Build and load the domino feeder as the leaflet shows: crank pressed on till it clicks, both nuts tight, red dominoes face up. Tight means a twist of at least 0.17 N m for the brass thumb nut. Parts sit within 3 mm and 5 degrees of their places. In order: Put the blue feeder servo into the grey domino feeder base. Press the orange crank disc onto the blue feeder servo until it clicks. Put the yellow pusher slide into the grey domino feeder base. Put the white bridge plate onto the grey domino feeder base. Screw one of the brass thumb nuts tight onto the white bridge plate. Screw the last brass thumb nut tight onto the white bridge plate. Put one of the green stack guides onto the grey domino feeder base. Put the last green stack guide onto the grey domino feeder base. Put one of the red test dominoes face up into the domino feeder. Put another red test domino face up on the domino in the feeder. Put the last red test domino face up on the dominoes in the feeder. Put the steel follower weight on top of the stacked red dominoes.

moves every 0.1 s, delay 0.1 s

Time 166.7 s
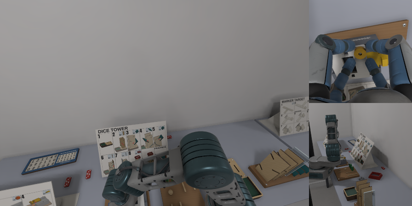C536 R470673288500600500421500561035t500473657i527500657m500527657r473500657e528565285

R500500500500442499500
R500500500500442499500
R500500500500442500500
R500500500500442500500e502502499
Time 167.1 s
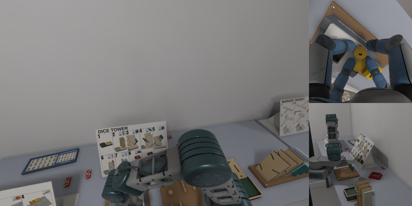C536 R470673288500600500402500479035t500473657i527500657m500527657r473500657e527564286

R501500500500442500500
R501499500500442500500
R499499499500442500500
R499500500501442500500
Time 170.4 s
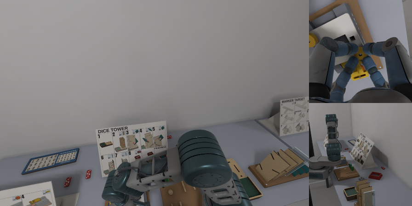C536 R470673288500600500410500456019t500481655i519500656m500519656r481500656e527564286

R500500500500558500500
R500500500500557501500
R500499500500557501500
R500499500500558500500e503504498
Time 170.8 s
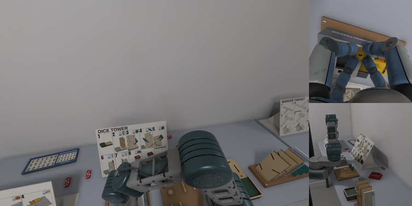C536 R470673288500600500408500539019t500481655i519500656m500519656r481500656e527564286

R500500500500558500500
R500500500500558501500
R500499500500557501500
R500499500500557500500
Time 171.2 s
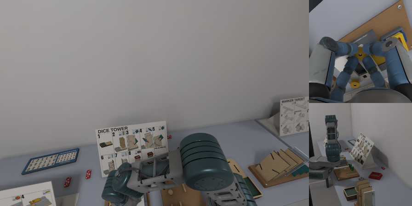C536 R470673288500600500470500595019t500481655i519500656m500519656r481500656e528565285

R500500500500556500500
R500500500500547501500
R500499500500537501500
R500499500500528500500
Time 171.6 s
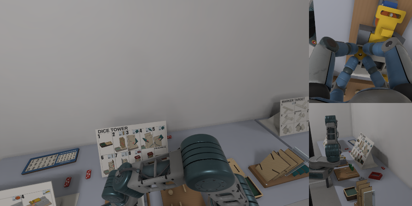C536 R470673288500600500543500590019t500481655i519500656m500519656r481500656e528566285

R500500500500523500500
R500500500500522500500
R500499500500522500500e503503498
R500499500500521500500
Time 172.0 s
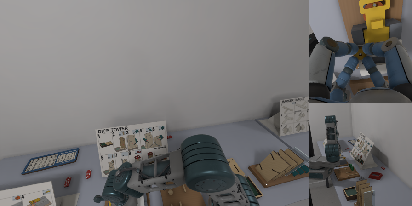C536 R470673288500600500572500569019t500481655i519500656m500519656r481500656e529566284

R500499500500521501500i483501491m500480488r517501491
R500500500500522500500
R500500500500521500500
R500500500500516500500i484501492m500482490r516501492
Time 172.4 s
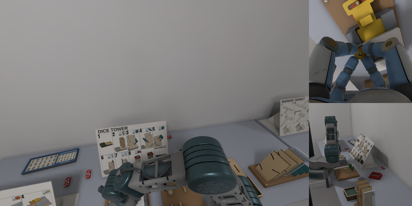C536 R470673288500600500590500544017t500482655i518500656m500517655r481500655e529567284

R500503499500510500500t500502500i492500496m500494498r509500496
R499503499500508500500i493500496m500494497r508500496
R499503499500507500500t500502499i492500495m500492496
R499504500500507500500i491500495m500491496r510500495
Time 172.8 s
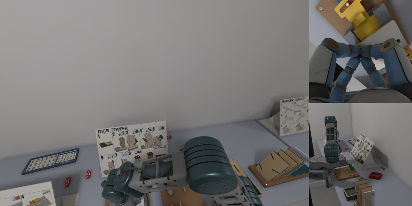C536 R470672288500600500596500529008t500486653i513500653m500513653r486500653e530567284

R499504500500507500500t500503498i490500494m500490495r511500494
Rt500504498i489500494m500489494r512500494
Ri488500493r512500493
hold
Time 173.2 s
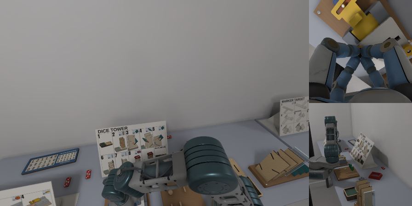C536 R470672288500600500598500522008t500485653i513500653m500513653r486500653e530567284

hold
R499500500
hold
hold
hold
R500500500
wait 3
R499502500i489500494
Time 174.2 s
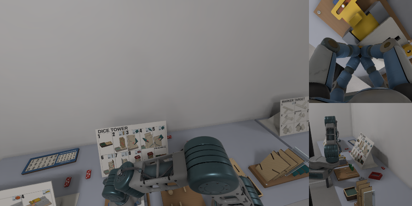C536 R470672288500600500598500522008t500485653i513500653m500513653r486500653e530567284

R499503499t500499500i495500497m500496497r505500497
Rt500492503i507500502m500507502r494500502
R499503499500498500500t500487504i514500504m500514504r487500504
R499502499500491500500t500486505i516500505m500516505r485500505
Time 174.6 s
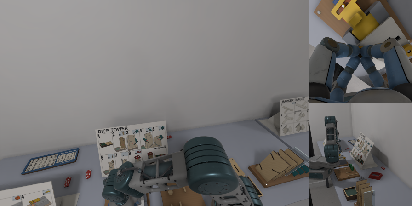C536 R470672288500600500598500522013t500482654i514500653m500514653r485500653e530567284

R500502500500482499500t500493502i515500504m500516505r485500504
R500500501500469500500i506500502m500508503r495500502
R500499500500458500500i501500500m500501500r499500500
R501499500500453500500i498500500r502500500
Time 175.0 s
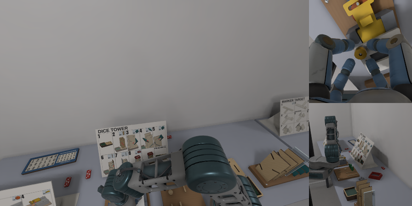C536 R470673288500600500584500554039t500472657i530500658m500530658r471500658e530567284

R501500500500452500500
R500500500500452500500
R500500500500452500500m500499500
R500500500500452500500
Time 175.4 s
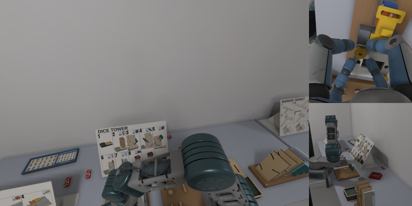C536 R470673288500600500528500596038t500472657i528500658m500529657r472500658e529566285

R500501500500454500500
R500501500500461500500
R500501500500471500500
R500501500500484500500
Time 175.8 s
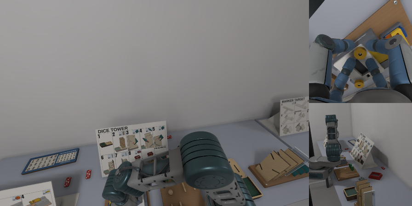C536 R470673288500600500466500594037t500472657i528500658m500528657r472500658e528565285

hold
hold
hold
Rt500511500i489500500m500489500r511500500
Rt500502499i496500498m500497499r504500498
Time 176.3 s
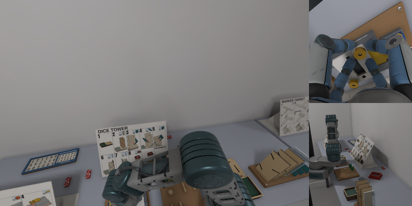C536 R470673288500600500458500591037t500472657i528500658m500528657r472500658e528565286

Rt500507497i488500495m500489496r512500495
Rt500500501i495500500m500495500r501500500
R500500500500501500500t500497501i503500501m500498501r498500501
R500500500500502500500t500500499i498500499m500498499r504500499
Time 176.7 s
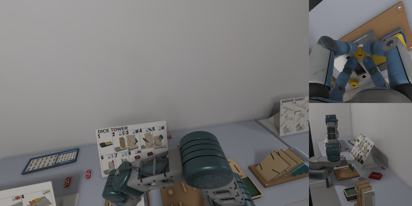C536 R470673288500600500458500591023t500478656i520500656m500520656r479500656e528565286

R501501500500507499500t500507496i489500494m500489494r513500494
R501500500500513500500t500513494i480500489m500481489r521500489e502504498
R501500499500516500500
R501500499500516500500
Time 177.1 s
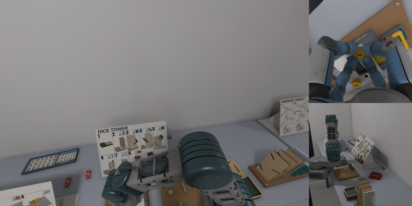C536 R470673288500600500468500595020t500479655i519500655m500518656r480500656e528565285

R500501499500516500500t500506497i488500494m500488494r515500492
R500503500500516500500m500493496r509500496
R500503499500516500500t500502499i491500496m500492496r510500495
R500503499500516500500t500503499i490500495m500491495r511500494
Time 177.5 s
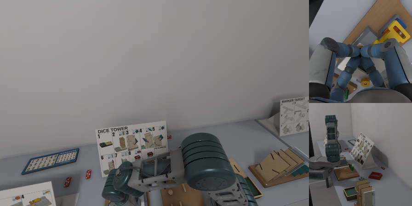C536 R470672288500600500491500600008t500485653i513500653m500512653r486500653e529565285

R500503499500512500500t500504498i489500494m500490494r512500493
R500504499500508500500t500505498i488500494m500489494r513500493
R500504499500507500500
R500504499500507500500
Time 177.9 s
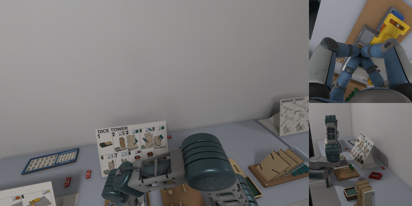C536 R470672288500600500508500600008t500485653i513500653m500512653r486500653e529565285

R500504499500506500500i487500493
R500500500500498500500
hold
hold
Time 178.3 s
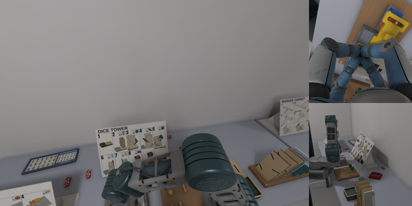C536 R470672288500600501512500599008t500485653i513500653m500513653r486500653e529565285

hold
hold
R500502500500506500500
R500503500500511500500
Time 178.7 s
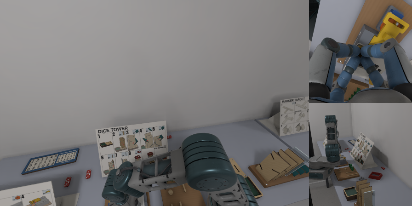C536 R470672288500600500512500599008t500485653i513500653m500513653r486500653e529565285

R500504500500513500500
R499505500500513500500
R499506500500509500500
hold
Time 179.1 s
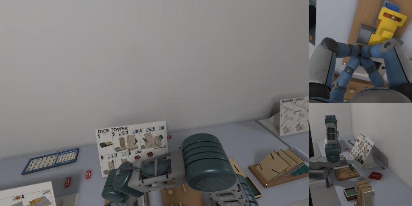C536 R470672288500600501529500596008t500485653i513500653m500512653r486500653e529566285

hold
R499500500500500500500
hold
hold
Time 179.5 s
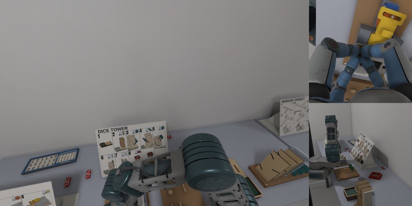C536 R470672288500600500529500596008t500485653i513500653m500512653r486500654e529565285

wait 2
Ri488500493
Rt500501500i495500497m500496498r506500497
Rt500493503i506500502m500507502r494500502
R499500499t500488504i514500504m500515504r487500504
R499501499t500486504i515500504m500515504r485500504
R501502499t500492502i510500503r485500504
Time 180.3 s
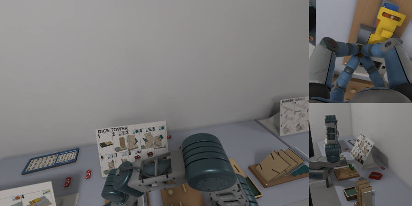C536 R470672288500600500529500596019t500479656i518500655m500518655r483500654e529565285

R501503500i504500501r494500501
R500503500t500501500r499500500
R500503500t500501500
R500502500
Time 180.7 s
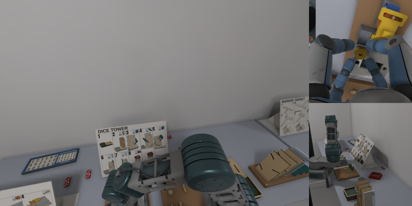C536 R470673288500600500530500596036t500472658i527500657m500527657r471500658e529566285

Rr501500500
hold
hold
Rt500511500i489500500m500489500r511500500
Rt500503499i496500499m500497499r504500499
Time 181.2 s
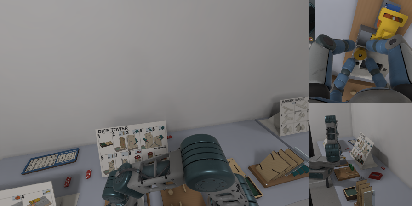C536 R470674288500600500530500596035t500473658i527500657m500527657r472500657e528566285

Rt500507497i489500496m500490496r511500496
Rt500501500i495500500m500501500r505500500
R500500500500501500500t500498501i501500501m500502501r499500501
Rt500503499i494500497m500494498r506500497
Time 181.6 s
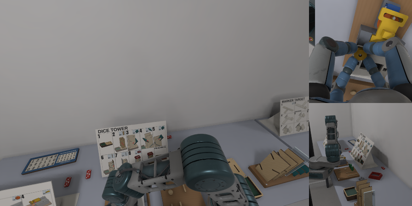C536 R470674288500600500530500595024t500479657i520500657m500522656r479500657e528566285

Rt500509495i486500492m500486493r515500492
R500500500500502500500t500512493i481500489m500481490r520500489
R500500500500506500500t500510495m500483491
R500499500500510500500
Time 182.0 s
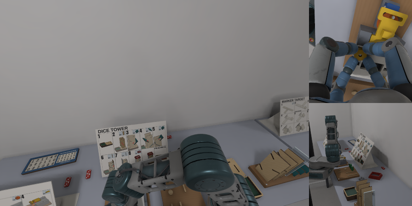C536 R470674288500600500533500594020t500481655i519500656m500520655r480500656e528566285

R500499500500511500500i483500491
R500499500500512500500
R500499500500512500500
R500499500500512500500
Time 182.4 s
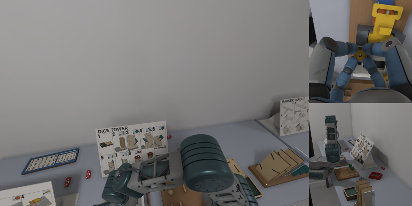C536 R470674288500600500548499588020t500481655i519500656m500519655r480500656e528566285

R500499500500513500500
R500500500500512500500
R500500500500509500500
R500500500500505501500
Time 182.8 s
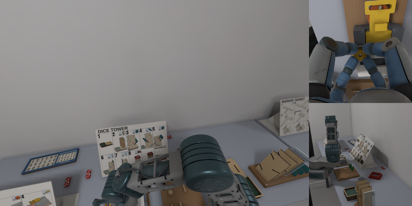C536 R470674288500600500562499579020t500481655i519500656m500519655r480500656e528566285

R500500500500504501500
R500500500500504500500
hold
R500500500500500500500
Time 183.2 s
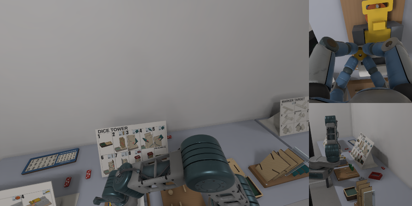C536 R470674288500600500565500576020t500481655i519500656m500519655r480500656e529566284

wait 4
Rt500508496i485500492m500486493r515500492
Rt500503498i494500497m500494497r507500497
Rt500499500i501500500m500501500r499500500
Rt500497500i503500500m500503500r497500500
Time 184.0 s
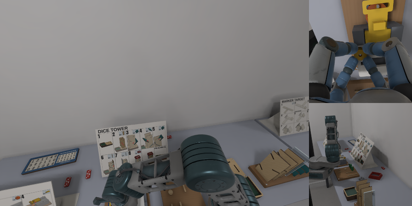C536 R470674288500600500564500576021t500480655i519500656m500520655r480500656e529566284

Rt500497500i503500500m500503500r497500500
hold
hold
R500493500t500498501i503500501m500502501r497500501
R501485500t500497502i504500501m500503502
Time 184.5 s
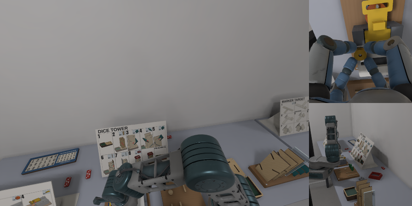C536 R470674288500600500565500576027t500477655i523500656m500523656r476500656e529566284

R502482502i504500501m500504502r497500501
R505485504t500498501m500503501
R511491508t500498500
R518496512i501500500r499500500
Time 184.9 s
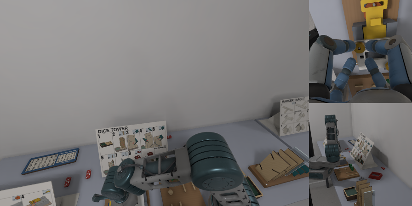C536 R471667289500600500565500576033t500474657i526500657m500526657r474500657e532564285

R518501512m500501500
R513503509
R507503505
hold
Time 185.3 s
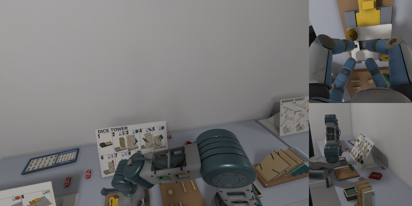C536 R478667293500600500565500576036t500472657i527500657m500527657r473500657e538562285

hold
hold
Rt500498501i503500501m500502501r497500501
Rt500485505i521500506m500515505r481500505
Rt500464506i556500503m500538506r448500504
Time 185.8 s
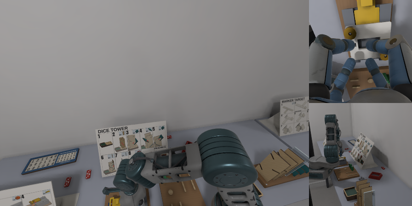C536 R478667294500600500565500576039t500471658i529500658m500529658r471500658e538562285

Rt500449501i581500488m500553501r421500490
Rt500451495i567500483m500551495r431500483
Ri540500483
Rr480500487
